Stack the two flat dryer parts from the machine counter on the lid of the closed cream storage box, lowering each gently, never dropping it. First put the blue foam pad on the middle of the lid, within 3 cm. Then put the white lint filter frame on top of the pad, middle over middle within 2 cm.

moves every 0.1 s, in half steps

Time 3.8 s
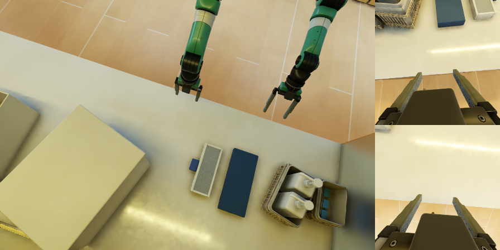C571 R510724360500600500405500531080e522619401 L607723342485588454405500531080e632641422

hold
B496500500
B486500500
B478500500
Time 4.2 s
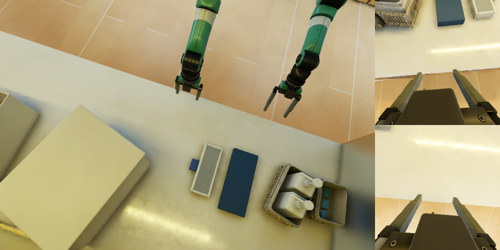C571 R510723361500600500405500531080e523619403 L607722343485588454405500531080e633641424

B481500500
hold
hold
hold
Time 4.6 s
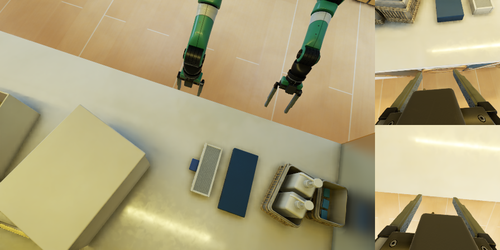C571 R512724366500600500405500531080e524619408 L609723348485588454405500531080e634641428

hold
hold
R498496486497494503476e497482482 L493494489498506499476
R497490472493486504500e500484484 L485484475493514498500
R493482448485476508500e508502500 L475472457488524495500
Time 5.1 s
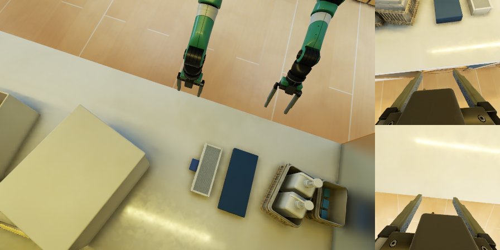C571 R512723365499600499404500529080e524617406 L608722347485587454405501532080e634641427

R492476436482470511500 L468464446484530494500
R494472429479466514500 L464460441482534492500
R495468423479464516500 L463456437480536493500
R498466426479464516500 L464454439479536491500
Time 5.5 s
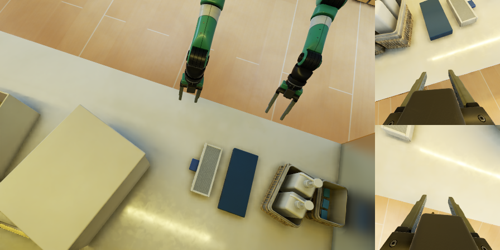C571 R511719354494599487401495511056e527619407 L602716338479583449413508549056e632640422

R497464424479464516500 L464452441479534491500
R500460426479464516500 L464450441479532489500
R502458427480464518500 L465450443479532489500
R504454427478466520500 L465448443477532489500
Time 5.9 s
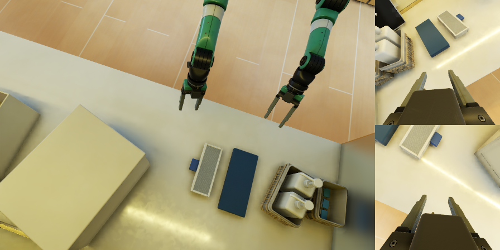C571 R511711339488595471402484487056e529619406 L595706325472577443428523566056e631640416

R505454431478466520500 L465448445477532489500
R509450432478466520500 L468446446476532488500
R512448433480466520500 L468444446476530488500
R512446435481468521500 L468442448474530488500
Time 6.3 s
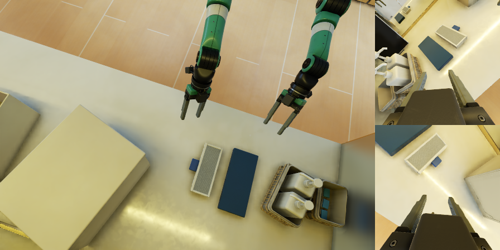C571 R512702326485588456410469469056e531620407 L589696315466571438445538574056e629638410

R514442432481468521500 L469442450474530488500
R517440436479468524500 L469440452474528486500
R517438438479468524500 L471440452472528487500
R520436441480470526500 L470438454471526485500
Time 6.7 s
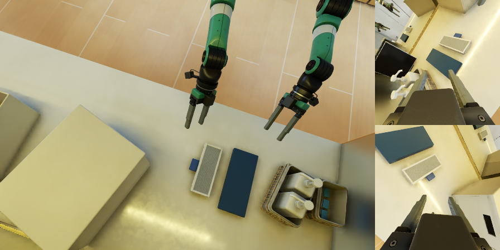C571 R515693316483581444421455458056e533620407 L585687307461565435461553575056e627637405

R522432443480470526500 L472438456471526485500
R523430445480472526500 L471436458471526485500
R524430448480472526500 L473436459471526485500
R528428449480472528500 L473434459471524485500
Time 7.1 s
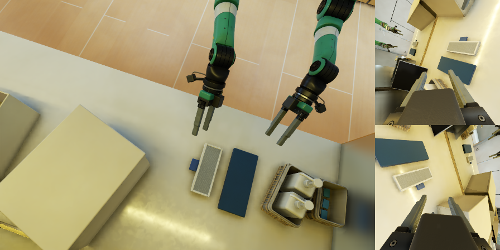C571 R519679304482569430441436452056e535620406 L579674298455556430481571568056e625635399

R529424451480472528500 L475432459471522485500
R530422455479474530500 L474432461469522485500
R532420457479474530500 L476430463469522483500
R533420461479476530500 L476432465469520483500
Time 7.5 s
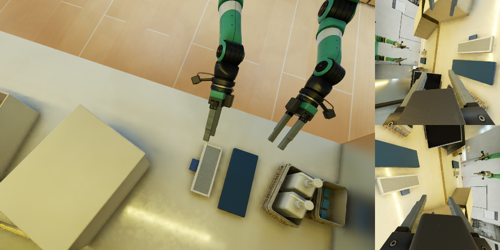C571 R525665296484556419462420453056e537620406 L574662291450547427498583555056e624632394

R536418462479476530500 L477430467469520483500
R537416466477478531500 L477430469469520483500
R536416470477480531500 L478430471469518483500
R531428477482482525500 L483440473471514485500
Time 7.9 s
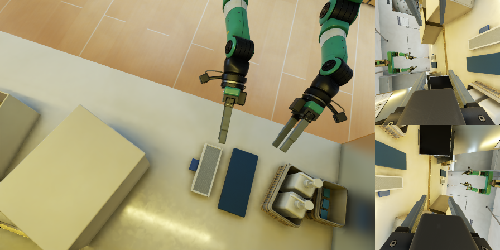C571 R532650290487541410485409461056e540620406 L570649285446539425514592538056e622629389

R525446483487488520500 L485454483479510489500
R513470493492492510500 L491474490488506495500
R505486497 L497488497
hold
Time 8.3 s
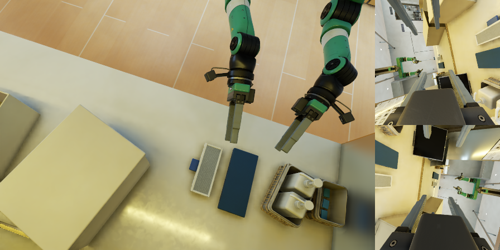C571 R535643288489535407496406466056e541620406 L568643283444534425520594528056e622628387

hold
hold
R500502500
R500506500 L500504500
R500512500e502512500 L500512500e500512500
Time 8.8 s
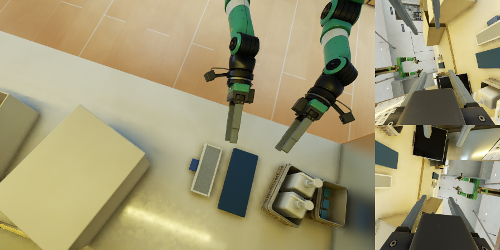C571 R535643288489535407496406466056e540620406 L568643283444534425520594528056e622628387

R500522500e502524500 L500522500e500524500
R500532500e502536500 L500534500e500536500
R500540500e502544500 L500540500e500542500
R500548500e500548500 L500550500e500548500
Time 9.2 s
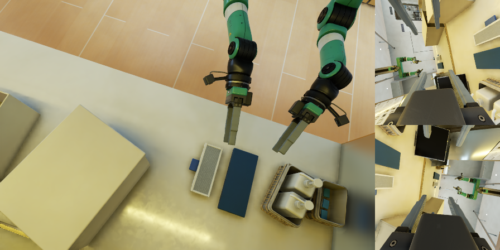C571 R535647288489535407496406466056e540625406 L568647283444534425520594528056e622633387

R500558500e500550500 L500558500e500552502
R500564500e502550500 L500564500e500552502
R500558500e502550500 L500558500e500550500
R500552500e502550500 L500552500e500550500
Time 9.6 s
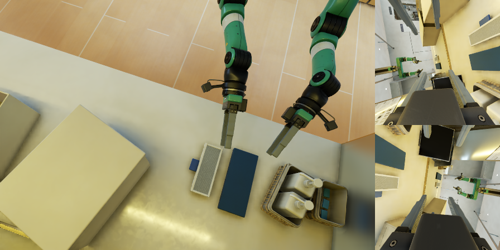C571 R535659288489535407496406466056e540634406 L568659283444534425520594528056e622642387

R500548500e500550502 L500548500e500550500
R500550500e500550500 L500548500e500550500
R500550500e502550500 L500550500e500550500
R500550500e502550500 L500548500e500550500
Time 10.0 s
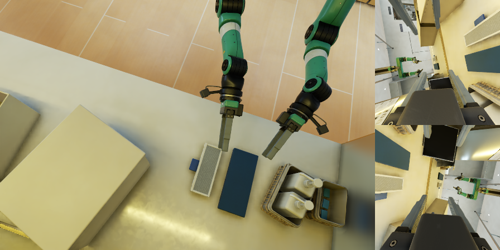C571 R535667288489535407496406466056e540644406 L568667283444534425520594528056e622651387

R500550500e502550500 L500550500e500550500
R500548500e502550500 L500548500e500550500
R500550500e502550500 L500552500e500550500
R500550500e502550500 L500550500e500550500
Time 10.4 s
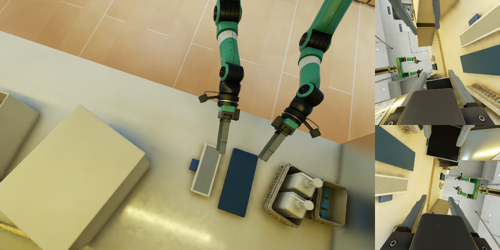C571 R535677288489535407496406466056e540653406 L568677283444534425520594528056e622660387

R500552500e502550500 L500552500e500550500
R500548500e500550500 L500548500e500550500
R500550500e502550500 L500550500e500550500
R500548500e500550500 L500548500e500550500
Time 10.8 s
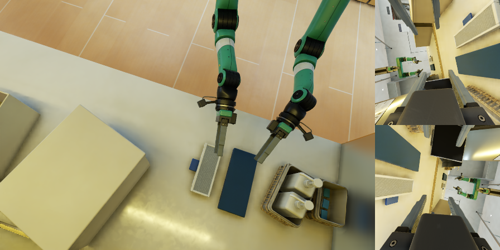C571 R535686288489535407496406466056e540662406 L568686283444534425520594528056e622670387

R500550500e502550500 L500550500e500550500
R500550500e502550500 L500550500e500550500
R500550500e502550500 L500550500e500550500
R500548500e500550500 L500548500e500550500
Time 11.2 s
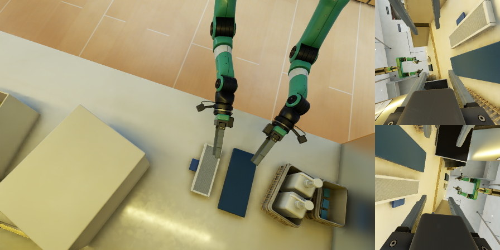C571 R535695288489535407495406466056e541671406 L568695283444534425520594528056e622679387

R500548500e500550500 L500550500e500550500
R500550500e500550500 L500550500e500550500
R500550500e502550500 L500548500e500550500
R500550500e502550500 L500550500e500550500
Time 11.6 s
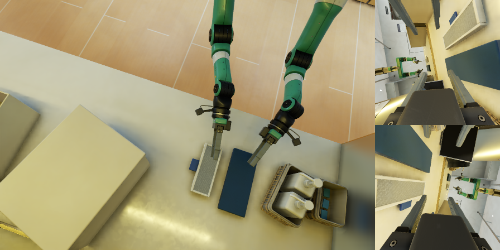C571 R535704288489535407496406466056e540680406 L568704283444534425520594528056e622688387

R500550500e502550500 L500550500e500550500
R500548500e500550500 L500548500e500550500
R500540500e500550502 L500540500e500550500
R500530500e500544502 L500532500e500542498
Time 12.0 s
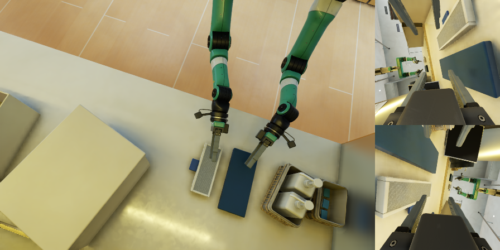C571 R535712288489535407496406466056e540689406 L568712283444534425520594528056e622697387

R500520500e500530500 L500520500e500530498
L500510500
hold
hold
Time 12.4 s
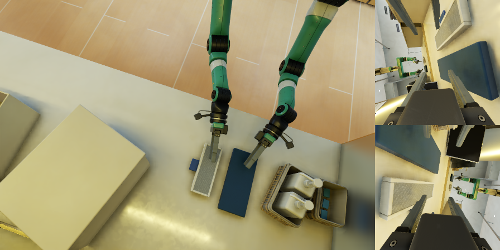C571 R535715288489535407495406466056e540693406 L568715283444534425520594528056e622701387

R500502500
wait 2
R499516496499500502500 L499516494500500498500
R500528492499498502500 L498530490
R500536492 L498538490
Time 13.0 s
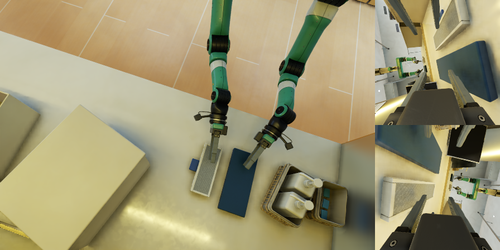C571 R535717287489534407496406466056e541692406 L568717282444535424520594528056e621700387

R499532494 L501534496
R500530498 L502530500
R500524502 L503528503
R500516516 L506520515500498500500
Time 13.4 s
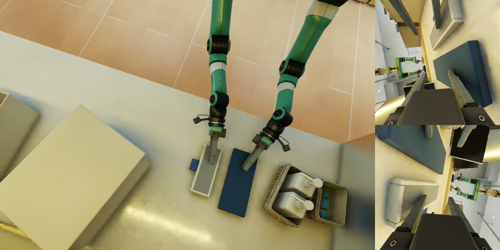C571 R535723286489534406497406466056e540691404 L568722281444534424520594527055e621700386

R499512537 L511518534
R501512568502498500500 L520514563500496498500
R501512591 L529512588500494500500
R502512605500498500500 L532512601500492500500
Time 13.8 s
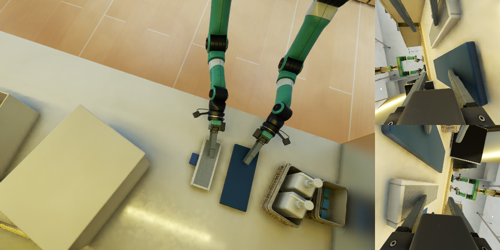C571 R535723293490533406497405468055e540700415 L570723287445533423520594526055e624706396

R500512612500498500500 L533510605502492500500
R502512613 L534510607502492500500
R500512614502496501500 L536508606502494500500
R503512615 L534508609502494500500
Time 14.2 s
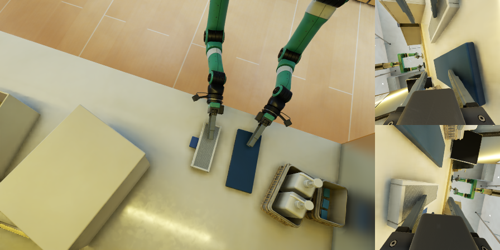C571 R534723314492531405498405469055e540709434 L577724308449531420517595526055e629712415

R501512615 L536508608502494500500
R503512615502498500500 L534508609500494500500
R501512615 L536508606500494500500
R503512615502498500500 L532508601
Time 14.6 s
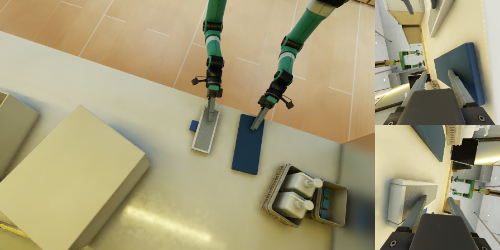C571 R534723333493530405498404470055e539713453 L583724327452530417515595526055e637713433

R501512615504498501500 L530508591502496500500
R501512609504498501500 L522508571501496498500
R501512599504498499500 L517506551
R501512576 L509490529500498500500
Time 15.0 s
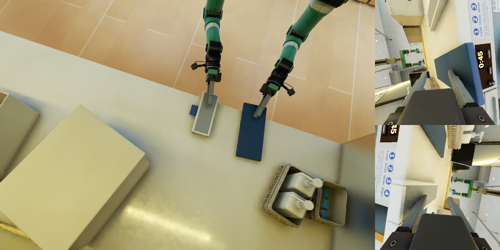C571 R534723350494529405499404471055e540713472 L587724339454530416515595526055e644711445

R502510555 L507474519498500500500
R502494532502498501500 L510464530495502503500
R504480524500498502500 L518470553489504507500
R515472535494496501500 L527484582486506510500
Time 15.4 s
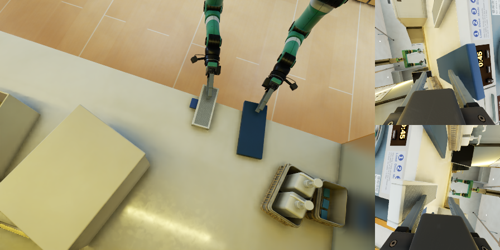C571 R534721359495529404499404471056e540711479 L589719346453527416513596523056e647709451

R529476557488492501500 L531496595480508511500
R543488580482488501500 L529516598479508514500
R548500591479484499500 L530540583477506514500
R547520587475484500500 L520564555479504514500e520482520
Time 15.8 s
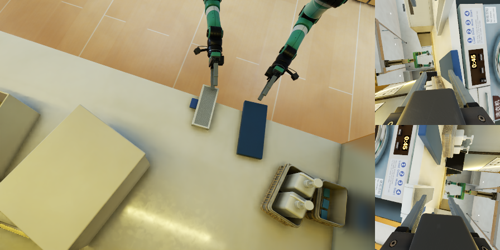C571 R541718372501520402501402480056e539705493 L594721362448513416507599511056e657700465

R540540574475484498500 L511578528480502511500e492508494
R525564549475490498500 L502570510486502510500e479520481
R511576526479496497500 L501550504489502507500
R502570510484500500500 L502526500
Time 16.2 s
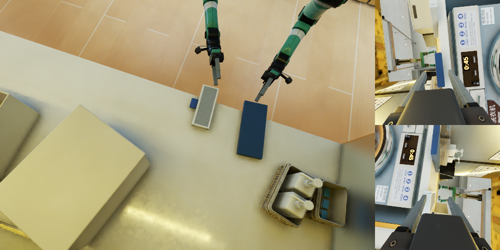C571 R546728382508505400501400495056e536702500 L595733366446501416501600500056e655702463

R500550502488502501500
R500526500
R500510500
hold
